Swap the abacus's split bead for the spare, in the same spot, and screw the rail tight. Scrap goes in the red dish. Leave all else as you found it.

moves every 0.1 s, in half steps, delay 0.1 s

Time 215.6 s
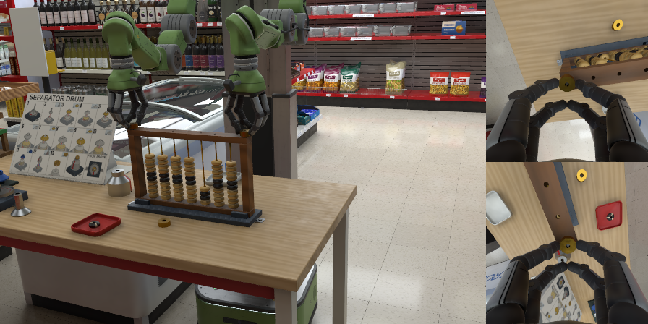C518 R414579607500600500434500425023t518483647i518521648m482507643r482493643e432544677 L497579573500600500418500557023t518519646i518480647m482493642r482508643e522521646

Rt500497500i500502500m500503500r500497500 Lt500503500i500498499m500497500r500503500
Rt500493500i500506500m500512502r500488502 Lt500504500i500495500m500489502r500510502
Rt500494500i500504499m500513503r500487503 Lm500487503r500512503
Ri500501499m500512503r500488503e500472503 Li500498500m500488503r500511503
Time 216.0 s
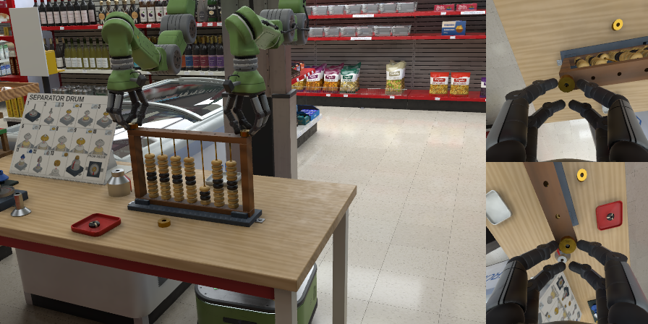C518 R414579607500600500434500425029t519479647i518524647m482512643r482488643e432544677 L497579573500600500418500557029t518522646i518477646m482489643r482512643e522521646

Rt500499500m500507502r500493502 Lt500501500i500499500m500492502r500508502
Rm500504501r500496501
Lm500497501
hold
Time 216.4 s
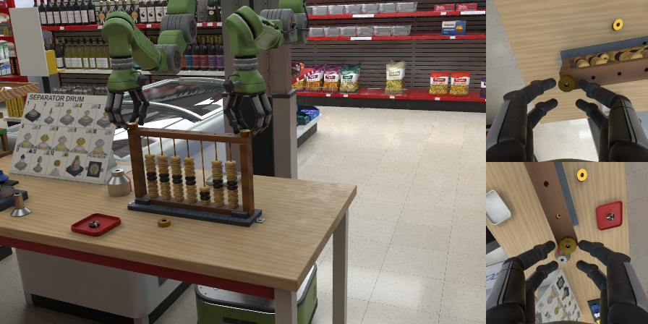C518 R414579607500600500434500425035t519475647i518525646m482524646r482476646e432544677 L497579573500600500418500557033t518524646i518475646m482476646r482524646e522521646

Rm500501500r500499500
hold
Lr500501501
hold
R500496506 L499498504
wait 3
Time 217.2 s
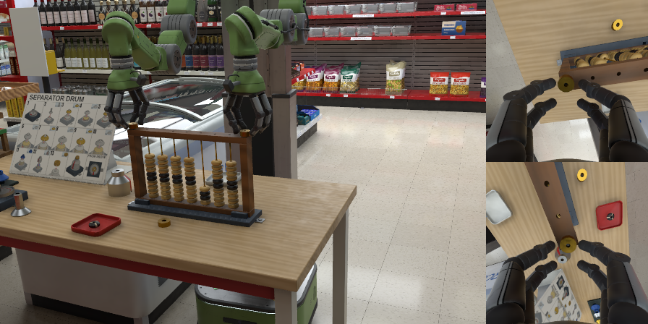C518 R414579607500600500434500425035t519475647i518525646m482525647r482475647e432544677 L497579573500600500418500557033t518524646i518475646m482475646r482525647e522521646

R497498497500450500500 L495498506500450500500
R494498489500400500500 L488498508500400500500
R495496485500380500500 L483500507500380500500
R498496485500380500500 L482500503500380500500
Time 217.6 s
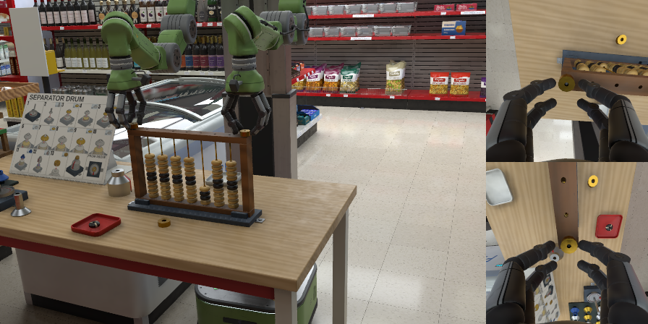C518 R413579606500600500465500406035t519475647i518525646m482525647r482475647e431543676 L495579573500600500403500525033t518524646i518475646m482475646r482525647e521523646

R503498484500378500500 L483498498500378500500
R508498485500378500500 L486498495500378500500
R512496487500378500500 L487498491500378500500
R514498491500378500500 L489498488500378500500
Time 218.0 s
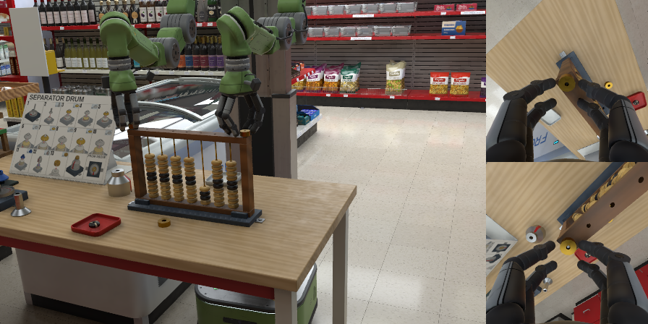C518 R413579602500600501551500414035t519475647i518525646m482525647r482475647e431538674 L492579573500600500420500440033t518524646i518475646m482475646r482525647e519526645

R515498495499380499500 L494496486500378500500
R518498497499380499500 L496498486499378501500
R518498500500378500500 L502498486499378501500
R519498506500378500500 L508498485500378500500
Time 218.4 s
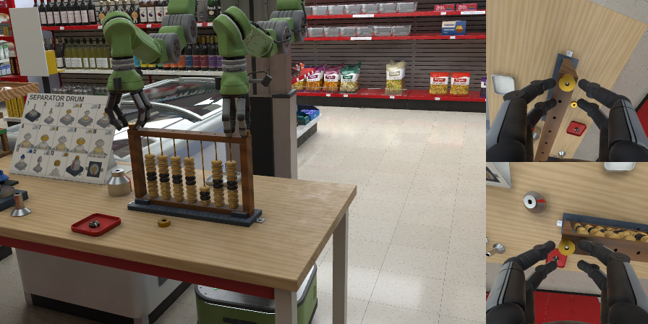C518 R416578600500600500599500485035t519475647i518525646m482525647r482475647e433535673 L490579569500600500497500400033t518524646i518475646m482475646r482525647e517529641

R519498509500378500500 L510496485500378500500
R516498512500378500500 L512498489500378500500
R512498516500378500500 L515498492500378500500
R510498519499378499500 L518498495500378500500
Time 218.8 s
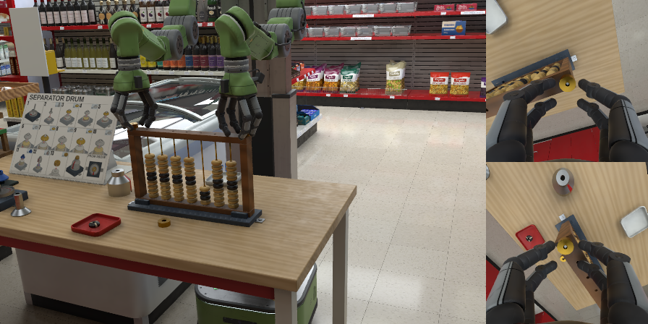C518 R420579601500600501573500568035t519475647i518525646m482525647r482475647e435533675 L491579566500600500576500435033t518524646i518475646m482475646r482525647e517531637

R506498521500378500500 L520496499500378500500
R503498521500380500500 L520498504500378500500
R498498520500378500500 L519498509500378500500
R494498519500378500500 L516498512500378500500
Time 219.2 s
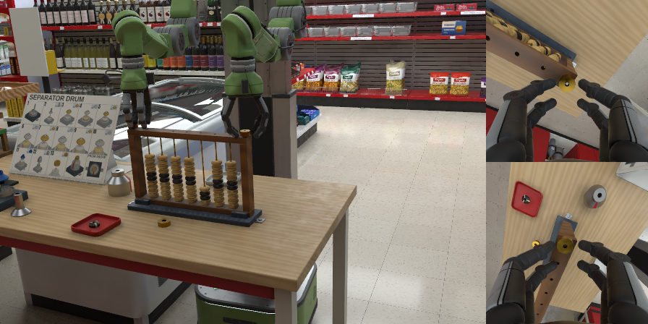C518 R421578604500600500493500600035t519475647i518525646m482525647r482475647e436531679 L495579565500600500598500519033t518524646i518475646m482475646r482525647e519533637

R490498518500378500500 L515498513500380500500
R487498515501378499500t500503500i500497500m500497500r500503500 L512498516500380500500t500498501i500502501m500502501r500496500
R484498512500378500500t500508500i500492500m500492500r500508500 L508498521500378500500t500493501i500507501m500508501r500491500
R484498509500386500500t500504500i500497500m500498500r500502500e493460505 L506498521500386500500t500495500i500505500m500505500r500495499e502512504
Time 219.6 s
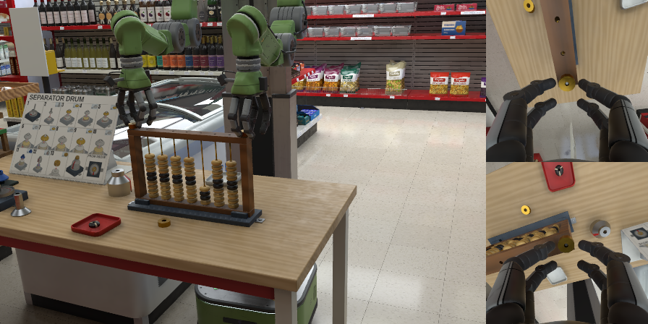C518 R419578607500600500417500556034t519475647i518525646m482524647r482476646e436527682 L499579567500600500547500588033t518524646i518475646m482475646r482525647e521538638

R491498508500428500500t500505499i500492498m500492498r500508498 L502498513500428500500t500495498i500508498m500508498r500492498
R497498503500482500500t500509496i500486495m500486495r500514495 L500498506500482500500t500497500i500503500m500503500r500497500
R507502501500546500500t500516494i500478491m500478491r500522491 L500498497500546500500t500499500i500500501m500505500r500496500
R515500498500596500500i500480492r500517493 L498498487500594500500t500498499i500504499m500502499
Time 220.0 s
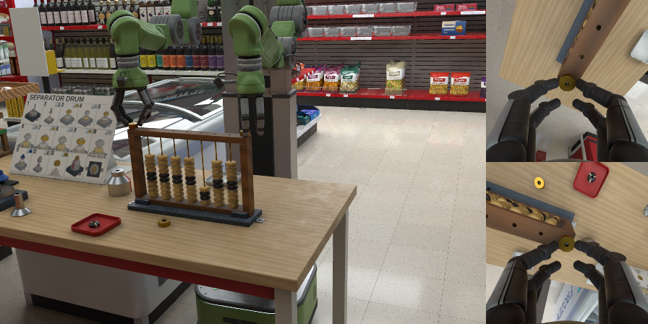C518 R417578608500600500400500507022t519481646i518519646m482515645r482485645e435522684 L499579569500600500496500600023t518519646i518480646m482483646r482516646e521540640

R517498493500618500500m500490496r500510496 L495498485500618500500t500493497i500513495m500510496r500490496
R515498489500622500500 L491498486500622500500t500487494i500521491m500516492r500484492
R511498488499622501500i500480492 L487498491500622500500t500486495i500522491m500516493r500484492
R506498487499622501500e500510482 L483496495500622500500t500486495i500523491m500512495r500489495e495490493
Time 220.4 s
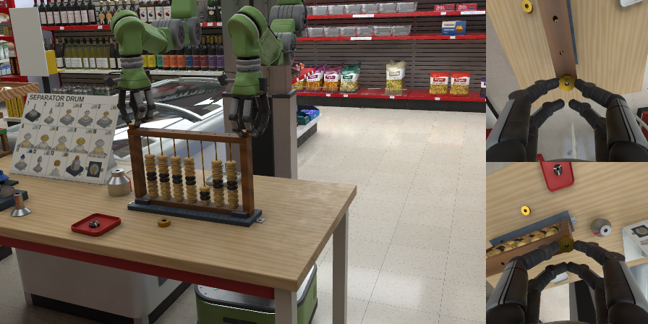C518 R420578607500600501434500575020t518482646i518518645m482506642r482494642e436526682 L498579566500600500567500574020t518518646i518481646m482492643r482508643e520536637

R502498486500622500500 L482496500500622500500
R499498486500622500500 L482496503500622500500
R494498486500624500500 L482496508499622501500
R489498488500622500500 L484496512499622501500
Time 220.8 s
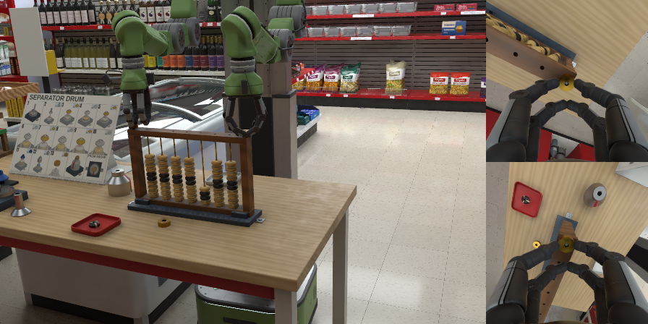C518 R422578603500600501517500599020t518482646i518517645m482506642r482494642e436528678 L494579564500600501600500494019t518517646i518481646m482494642r482506642e518533636

R487498491499622501500 L485498516500622500500
R486498495499622501500 L488498519499622499500
R482498500500622500500 L491498522499622499500
R480498504500622500500 L496498523500622500500
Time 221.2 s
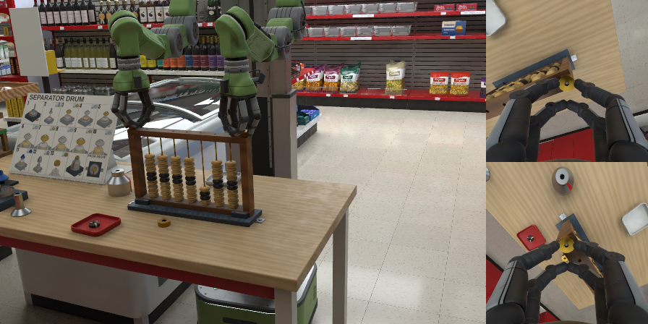C518 R419578599500600500588500548020t518482646i518517645m482506642r482494642e435531674 L491579566500600500558500418019t518517646i518481646m482495642r482506642e517532638

R481500507500624500500 L501498523500622500500
R482500511500624500500 L506496524500622500500
R484498515500622500500 L510496522500622500500
R487500518500622500500 L514498520500622500500
